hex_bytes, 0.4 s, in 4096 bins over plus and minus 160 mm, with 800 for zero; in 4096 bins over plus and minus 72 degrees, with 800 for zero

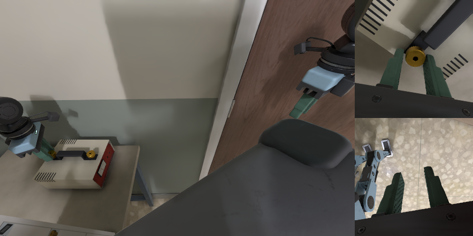R 327 255 285, 0 100 0, 86 0 51, 30. L -455 446 271, 0 100 0, 45 0 -89, 30. Base. Camera 566, 0 70 71, 100 0 0

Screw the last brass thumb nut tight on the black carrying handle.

800800800800800800B9E7FF80E7FD8017FD671FE0800800800
